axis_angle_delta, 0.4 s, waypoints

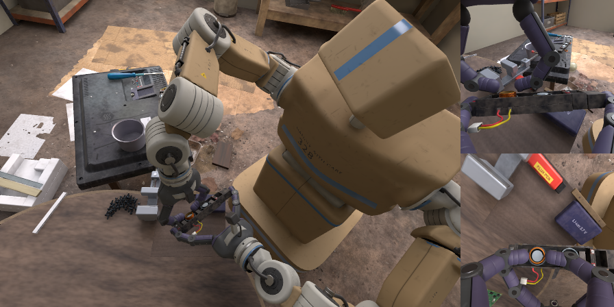R 530 -112 593, 0 21 -98, -100 -3 0, 19, tips 0 -18 130, 0 17 130. L 492 -103 586, 1 -91 -40, -100 -1 0, 126, tips 0 88 137, 0 -85 138. Camera 624 52 1121, -45 -37 -82, -76 64 13

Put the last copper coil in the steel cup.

right position: 0.0 0.1 -0.2; rotation: 0.62 -0.39 -0.68 0.7; gripper: 2.0; index: 0.0 0.0 0.0
left position: 0.0 -0.1 0.0; rotation: -0.63 0.32 0.71 0.4; thumb: 0.0 -3.5 1.2; index: 0.0 5.6 1.0
